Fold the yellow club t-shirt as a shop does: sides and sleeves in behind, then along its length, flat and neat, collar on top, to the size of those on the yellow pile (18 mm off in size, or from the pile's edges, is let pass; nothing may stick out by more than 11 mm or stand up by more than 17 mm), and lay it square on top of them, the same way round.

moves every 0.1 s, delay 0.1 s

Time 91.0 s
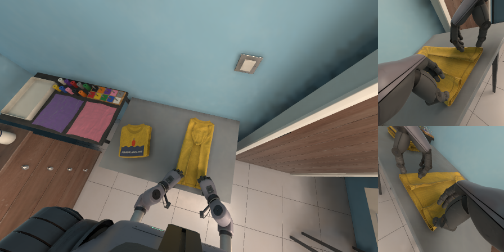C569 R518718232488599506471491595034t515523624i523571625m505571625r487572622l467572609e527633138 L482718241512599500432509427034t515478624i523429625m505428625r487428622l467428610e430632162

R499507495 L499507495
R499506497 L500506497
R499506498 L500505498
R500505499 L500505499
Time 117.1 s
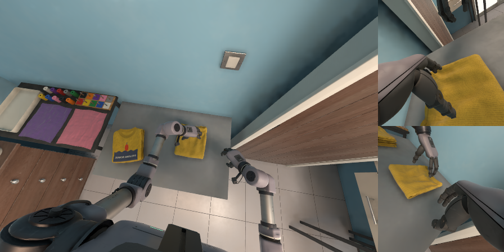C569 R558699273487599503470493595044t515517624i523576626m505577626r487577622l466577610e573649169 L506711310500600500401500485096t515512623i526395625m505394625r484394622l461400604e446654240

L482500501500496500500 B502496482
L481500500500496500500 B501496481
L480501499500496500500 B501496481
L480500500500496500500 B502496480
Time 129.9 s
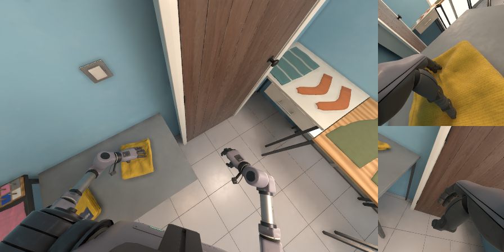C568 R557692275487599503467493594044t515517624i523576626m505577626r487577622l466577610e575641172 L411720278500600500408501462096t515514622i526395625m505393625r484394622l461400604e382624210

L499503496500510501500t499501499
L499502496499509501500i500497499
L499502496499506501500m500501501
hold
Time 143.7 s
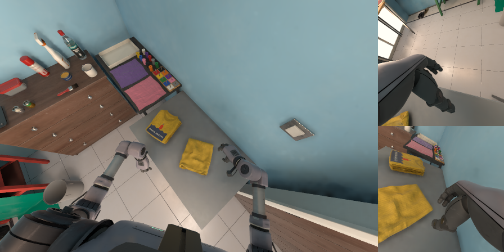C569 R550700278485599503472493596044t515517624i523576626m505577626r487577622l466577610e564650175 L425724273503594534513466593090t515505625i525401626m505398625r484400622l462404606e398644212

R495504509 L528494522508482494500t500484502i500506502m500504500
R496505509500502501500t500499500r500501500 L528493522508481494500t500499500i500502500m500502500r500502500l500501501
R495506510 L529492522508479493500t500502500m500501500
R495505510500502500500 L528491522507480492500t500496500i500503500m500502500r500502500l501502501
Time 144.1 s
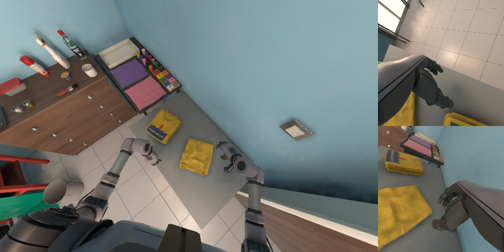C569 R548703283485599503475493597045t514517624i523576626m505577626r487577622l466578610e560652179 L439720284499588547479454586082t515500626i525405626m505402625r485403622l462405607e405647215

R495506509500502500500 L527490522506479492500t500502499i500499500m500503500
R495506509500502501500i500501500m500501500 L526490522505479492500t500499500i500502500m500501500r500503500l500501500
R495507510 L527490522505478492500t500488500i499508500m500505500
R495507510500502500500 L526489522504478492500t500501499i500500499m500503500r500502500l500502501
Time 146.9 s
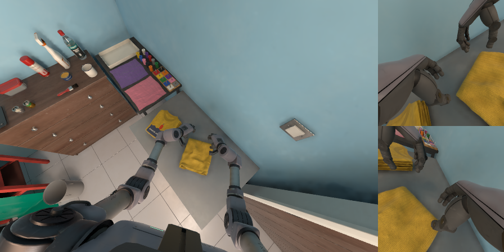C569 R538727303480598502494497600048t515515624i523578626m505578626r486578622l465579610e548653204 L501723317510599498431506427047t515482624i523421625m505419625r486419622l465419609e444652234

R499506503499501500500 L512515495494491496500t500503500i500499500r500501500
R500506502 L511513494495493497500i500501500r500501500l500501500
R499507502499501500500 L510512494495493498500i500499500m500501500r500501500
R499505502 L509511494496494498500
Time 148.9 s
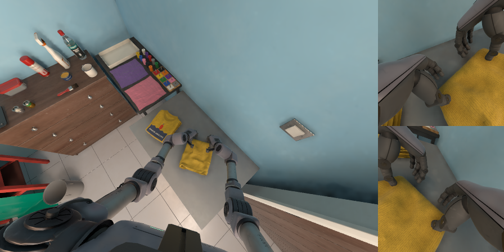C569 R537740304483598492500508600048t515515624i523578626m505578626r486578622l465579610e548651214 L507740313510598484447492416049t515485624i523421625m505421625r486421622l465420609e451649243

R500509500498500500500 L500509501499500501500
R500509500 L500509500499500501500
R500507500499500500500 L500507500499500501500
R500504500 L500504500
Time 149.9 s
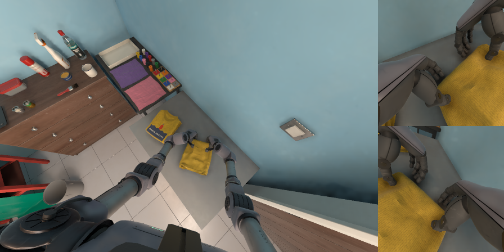C569 R537744304483598490500511599048t515515624i523578626m505578626r486578622l465579610e549649219 L507744313509598482447489416049t515485624i523421625m505421625r486421622l465420609e452647248

R500503499 L500504499
R500503499 L500504498
Rt499500500m500502500r500501500 L499504498t500499501
R500503498r500502500 Lt500498501m500498501r500498500
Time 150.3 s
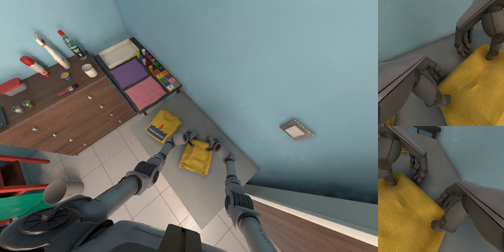C569 R537744305483598490500510599048t515514624i523578626m505577625r487577622l465579610e549649219 L507744313509598483447490416050t515487624i523421625m505423624r486422621l465420609e453647249

Rm500503501 L499503497m500497501
R500503498499500500500m500504501r500503500 Lt500497500m500496502r500497501
L499502497
R500503497t500502500i500499500m500502501r500499500l500498500 Lt500498499m500498501r500501501l501503500
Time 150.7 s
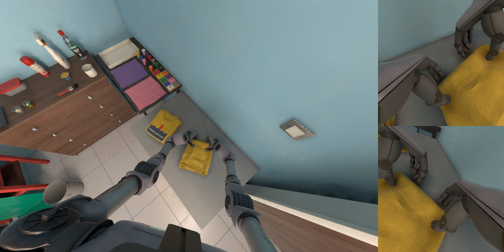C569 R537744305483598490500510599048t515514624i523578626m505577624r486578621l465579610e549649220 L507744313509598483447490416049t515486625i523421625m505423625r486422622l465420609e453647249

R500502496t500507499i500496499m500500501r500495501l501494500 L498502496t500492499i500504500m500501500r500505500l501506500
R500502496t501517497i499491498m500497500l501494500 Lt501482497i499509499m500504499l501506500
R500503495t502531493i499485497m500492499r500495500l501495500 L498503496t502469492i499516497m500508498r500505500
R500503495t502529492i499486497m500491498r500496500l501497500 L498502496t502470491i499515496m500510498r500504500l501504500
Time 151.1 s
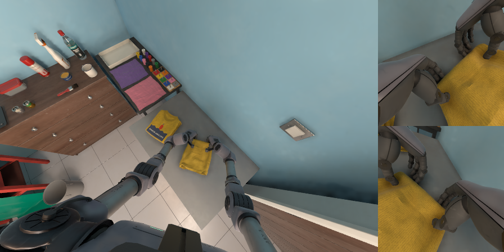C569 R537744304483598490500510599035t515523623i523572624m505576625r487574622l466574610e549649219 L507744313509598482447490416036t515477624i523427625m505425624r487426622l466426609e452648248

R500503495t503529489i499483496m500488498r501494500l501495500 L498502496t502474491i499515497m500510499r501507500l501505500
R500502495t502516494m500491498r501492500l501493500 L498503495t501488496m500508499r501507500l501507500
R500503495t500504500i499493499m500494500r501492500l501493500 L498503496t500498501i500506500m500505500r501507500l501506500
R500503495t500498502i500495500m500497501r501493500l501494500 L497503495t500502502i500504500r501506500l501506500
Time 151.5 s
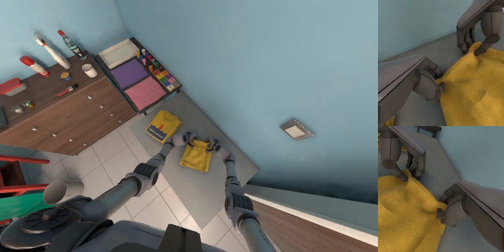C569 R537745303483598490500510599004t517544619i522562623m505565623r488565622l468566610e549650218 L507745312509598482447490416005t516456619i522437624m505435623r487433622l468433609e452648247

R500503495t499495502i500496500r500495500l501495500 Lt499505503i500503500m500503501r501506500l501505500
R499504494t499495502i500497500l501497500 L497504495t499505502i500502500m500502501r500503500
R499504494t499492503i500501501m500501501r500501500l500501500 L497504495t499508503i500500501m500500501r500499500l500499500
Rt498487504i500504501r500504500l499504500 L497504494t499511504i500497501m500498501
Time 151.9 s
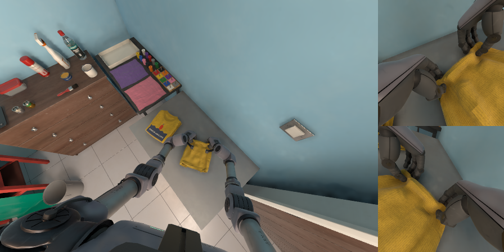C569 R537745303483598490500510599006t517541620i522561624m505563624r488561622l469562610e549650217 L506745312509598482447490416007t516459620i522437624m505437624r488438622l469438609e452648246

R499504493t498485504i500504501m500502501r500505500 L496504494t498514504i500498501m500499501r500497500l499497500
R499504493t498491503i500501500r500501500l500499500 L496505493t498509503i500499500r500501500l500501500
R499505492t500504500i500495499m500499500r500495500l501495500 L496505493t499498500i500506499m500502500r500505500l501504500
R499505492t501518494i499488497m500495499 L496505492t501484494i499513496m500505498
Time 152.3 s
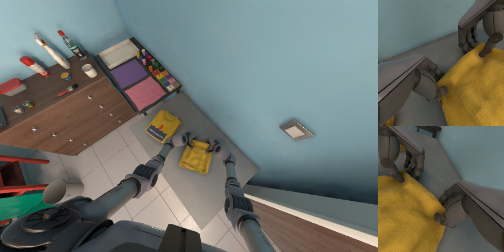C569 R537745302483598490500510599014t516535623i522564625m505564625r488563621l469563610e549650216 L506745311509598483447490416013t516464623i522436625m505436625r488438622l469437609e451649245

R499504491t503530486i499482493m500491497 L496505492t503472486i498519493m500509496l501503500
Rt503531484i499483493m500491497r500498500l500498500 L497504493t503470484i499518492m500509496r500502500l500502500
R499503495i499483493m500492497r500498500 L497503494t503473486
Rl500498500 Lm500507498r500502500l500501500
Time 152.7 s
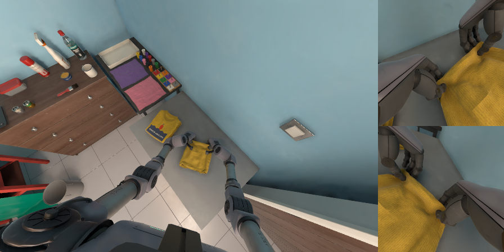C569 R537745301483598489500511599003t516542621i522560624m505560624r488559621l469559610e549651215 L505745310509598482447490416002t516457621i522440624m505440623r488441622l469440609e451649244

R499503495t504528485i498481493m500492497r500497500 L497504495t503473485i498519492m500508497r500502500l500502500
R499503495m500491497l500498500 L497504495i498520492m500509497r500503500
Rt504529484i498480492m500490497r500497500 Ll500502500
Rl500498500 Lt503473485i498521492m500510497
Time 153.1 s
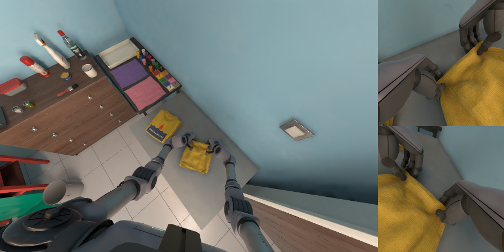C569 R537745300483598490500510599002t516543621i522560625m505560624r488557622l470557610e549651214 L505745310509598483447490416002t517457621i522439625m505440624r488443622l470443609e451649243

R499504496i498479491r500497500 Lr500502500l500501500
Rt504529484m500490496l500498500 Lt503472484l500501500
Ri498478491 L497505495i498522491m500510496r500503499l500502500
R499504495t504530483m500490496
hold
Rm500489496 L497504495t504471484m500510496
hold
Rr500498499
Rt504531483i498478491l500499500 Li498523491m500511496r500503500
Ll500501500
R499502495r500498500 L497503495t504470483i498523490
R499499494501500501500i498477490m500489495 L497500494500500500500i498524490m500511495r500503499
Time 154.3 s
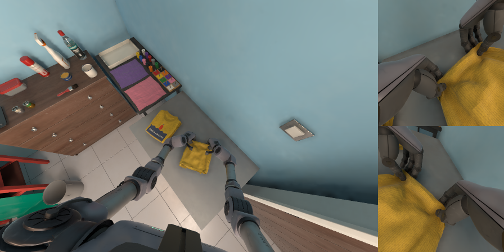C569 R537745300483598490500510599002t516542622i522560625m505559625r489555622l470554610e549651214 L505745310509598483447490416001t517457622i522440626m505441625r489445622l470445609e450650243

R499496494r500497500 L497497494501499499500l500501500
R500493495502501501500t504532482m500488495 L497494495501499498500
R501490498503501502500t503529484i498478491m500489496 L498491498501500497500t504469482m500511495
R501489498503500502500t502522490i499482494m500492497l500499500 L498489498501500497500t503475487i498520492m500510496
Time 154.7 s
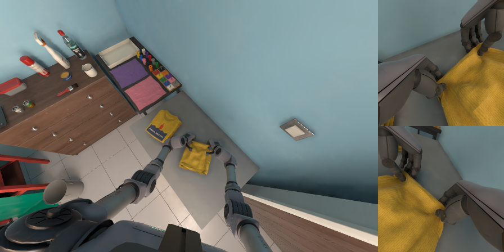C569 R537742299482598492500508600002t516542622i522560626m505559625r489554622l470554610e548652209 L504742308512598484447492415001t516457622i522440626m505441625r489446622l471446609e449651238

R500488497503500502500t501515494i499486496m500494498 L498488497502499497500t501482492i499516494m500507497
R500487497503500501500t501514495i499487496r500498499 L498487497502500498500t501483493i499515494
R500486496503499500500t501516494i499486495m500493498l500499500 L497486496503500498500t501481492i499516494
R500486496504499500500t501516494i499487495 L498485496503501498500t501485494i499513495m500506498
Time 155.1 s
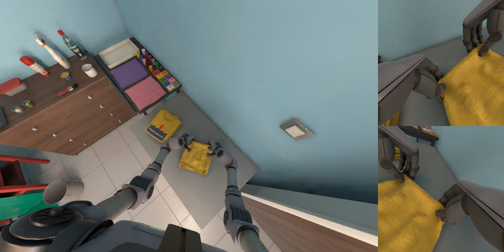C569 R537737298480598497500503600003t516541623i521559626m505558625r489553622l471553610e547653203 L504737307515598487447497415002t516458622i522441626m505441625r489446622l471446609e447653231

R500486495504499500500t501519492i499485494m500493497 L498486495503501498500t501481492i499516494m500507497
R500486494503499500500t502523489i499483493m500492496r500498500 L498485495503501498500t502477489i499518493m500509496
R499485494503499500500t503527487i498481492m500491496 L497486494502501498500t503474487i498520492m500510496l500501500
R499486493503499500500t503530484i498479491m500490495 L497486494502502498500t503471484i498522491m500511495r500502500
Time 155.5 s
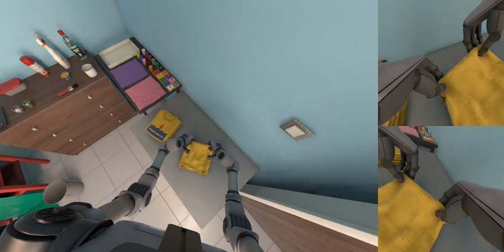C569 R537731296480598501498498600002t516541623i521559626m505558626r489552622l471553610e546654196 L503731305518598491446502416001t516457623i522440626m505441625r489446622l471446609e445653224

R499486493503499500500t504533482i498477490m500489495 L497486494503502499500t504468481i498524489m500512494
R499487494503499500500t504534480i498476489m500488494l500499500 L498487494503501499500r500503499
R499488494503499500500t504534480i498475489 L498488494502501499500t504468481
R499490494503499500500t504534480m500487494 L498490494502501499500
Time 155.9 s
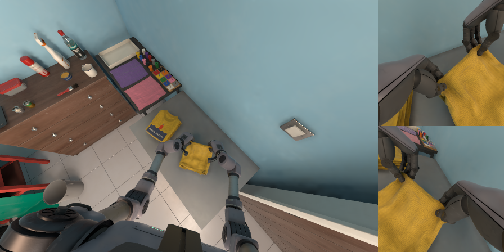C569 R536725293480598506497494600002t516542623i522559626m505558626r489552622l471552610e545654190 L502725302520598494444506417001t516457622i522440626m505442625r489447622l471447609e443654218

R499490494502499500500r500498499 L498491495502501499500t504468481i498525489
R499492495502499500500t504534480 L498492495m500513494
R499494497 L499494497501500499500
R500497499 Ll500501500
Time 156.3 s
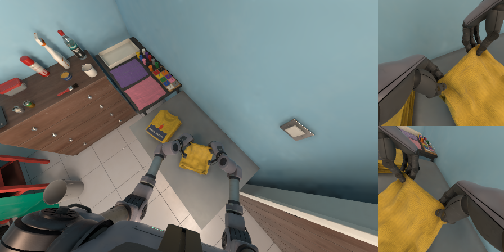C569 R535721291480598509496490599001t516542623i522560626m505558626r489552622l471552610e544654186 L501721300521598496444509418001t517457622i522440626m505442625r489447622l471447609e442654215

Lt504467481
hold
hold
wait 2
R499497498 L499497499
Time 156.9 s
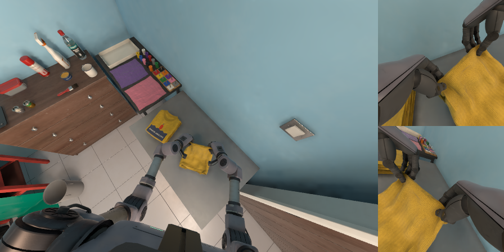C569 R535720291480598509495490599001t516542623i522560626m505558626r489552622l471552610e544654186 L501721300521598497444509418001t517457622i522440626m505442626r489447622l471448609e442654214

R498494495501500500500 L498494496501500500500
R498492494 L498492494
R498491494501499500500 L498491494501501499500
R498490494501499499500 L498489495502501499500
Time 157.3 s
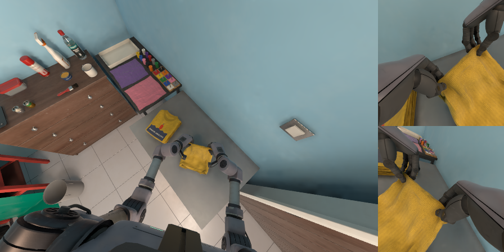C569 R535717288480597510495489599001t516542623i522560626m505558626r489552622l471552610e543653182 L501717298522598498443511418001t517457622i522440626m505442626r489447622l471448609e441653211

R498489493502500499500 L498489494
R498488492502500500500 L498488492501500499500
R498487492 L498487493502500499500
R497485492502499500500 L498486492502501499500
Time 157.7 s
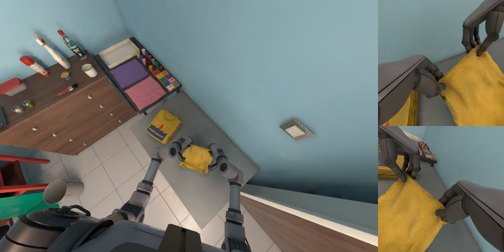C569 R534712285481597512494486599001t516542623i522560626m505558626r489552622l471552610e542653177 L500712295523597501443514419001t517457622i522440626m505441626r489447622l471448609e440653206

R497485493 L498485493502501499500
R498484493502500500500 L498483493
R498483493502500500500 L498482493502500499500
R498483493502499500500t503531483i498476490m500488495 L498483493502501499500
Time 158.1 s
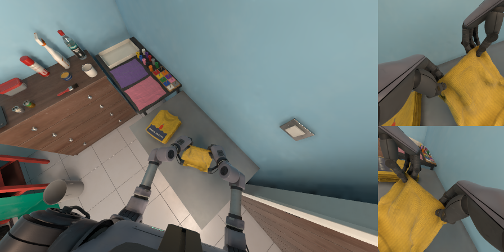C569 R533705282481597515494483598001t516542623i522560626m505558626r489552622l471552610e541652172 L499705292524597503443517420001t517457622i522440626m505441626r489447622l471448609e439652200

R498482493502499500500t504534480i498474488m500487494 L498482493502501499500
R498481494502499499500l500499500 L498481494502501499500t503470484i498524490m500512495
R498480493502499499500t503529486i498478491m500489495 L498480494502501499500t502477489i498520492m500510496
R499480495502499500500t502521491i499482493m500491496 L498480495502501499500t501484494i499516495m500508497
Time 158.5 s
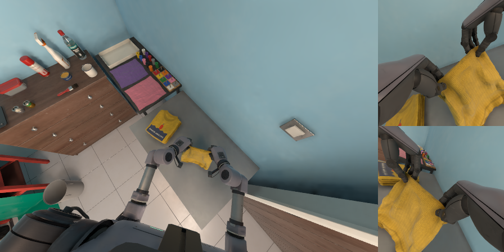C569 R532698280482597518492481598001t517542623i522559627m505558626r489552622l471551610e540651169 L499698289525597506442520421001t516457623i522440626m505441626r489447622l471448609e438651197

R499480496502499500500t501517493i499484494m500492497 L499480495r500503500
R500480497502500500500t501516494i499485495 L500480497502500499500t501485494i499515495
R500480498502500500500 L500480498502500499500l500501500
R500481500502499500500 L500481500502501499500
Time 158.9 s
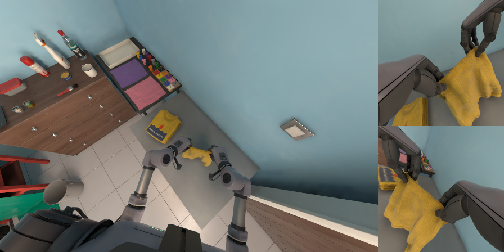C569 R531689278482596520492478597002t517542624i522560627m505558626r489551622l471551610e540650165 L498689288526596508442523422002t517458623i521441627m505442626r489448623l471448609e437650194

R500481502502499500500r500498500 L500481502501501499500r500502499
R501482503 L500482503501501499500
R501483503501500500500 L501482503
R502483504502499500500 L501483504501500499500
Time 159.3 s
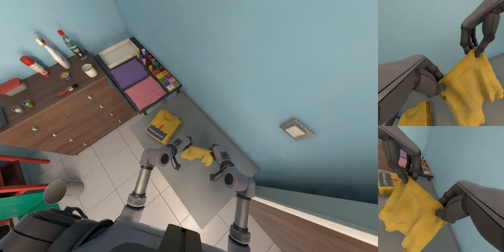C569 R532680279482596523491475596002t517542624i522560627m505558626r489550622l471551610e542650165 L499680289527596510441525423002t517458623i521441627m505442626r489449622l471449609e437650194

R502483505 L501484505502500499500
R502485506501500499500 L501485506
R502486506501500499500 L502485506501501500500
R501487506 L501486506501501500500
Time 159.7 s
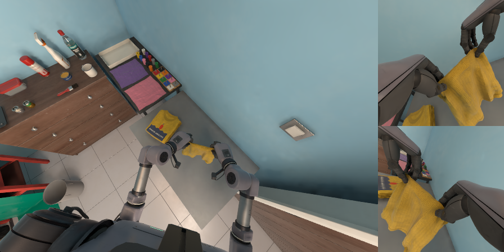C569 R532674281483595525490473596002t517542624i522560627m505558626r489550622l471551610e543651168 L499673291528595512441527424002t517458623i521441627m505442626r489449622l471449609e437651197

R502488505501499500500 L502488506501500499500
R502489505 L501490506
R502491505501500500500 L501491505
R501494504 L501494503
